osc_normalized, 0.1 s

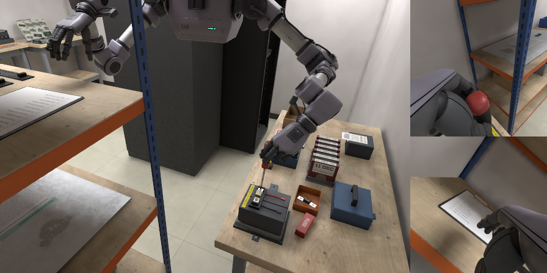R 536 -223 543, 26 -2 -97, 96 5 26, 96, tips 15 -12 123, 26 105 124, 5 106 125, -16 106 122, -40 102 103. L 440 400 275, -17 -41 -90, -93 37 1, 24, tips 16 -27 124, 22 -67 125, 5 -65 124, -12 -43 56, -28 -41 51. Base. Camera 1144 476 755, -79 -33 -52, -39 92 0

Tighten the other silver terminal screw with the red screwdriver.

[0.000, 0.000, 0.000, 0.000, 0.000, 0.000, -1.00, 0.000, 0.000, 0.000, 0.000, 0.000, 0.000, 0.000, 0.000, 0.000, 0.000, 0.000, 0.000, 0.000, 0.000, 0.000, 0.005, -0.006, 0.000, -0.004, 0.001, -0.314, 0.81, 0.000, 0.000, 0.000, 0.000, 0.000, 0.000, 0.000, 0.000, 0.000, 0.000, 0.000, 0.000, 0.000, 0.000, 0.000, 0.000, 0.000, 0.000]
